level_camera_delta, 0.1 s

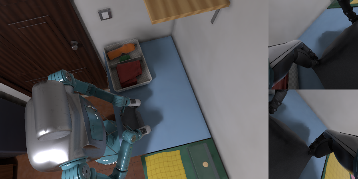R -9 1169 148, 0 100 0, 92 0 38, 1, tips 13 34 125, 21 49 125, 5 52 126. L -71 1169 329, 0 100 0, -97 0 -25, 0, tips 13 -35 125, 21 -49 125, 4 -50 125. Base. Camera 2044, -7 93 37, 100 7 0

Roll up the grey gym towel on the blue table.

R500494499500500500499t505531487i499483492m500490495 L499494500499499500499t505470487i498518491m501509495 B500500500
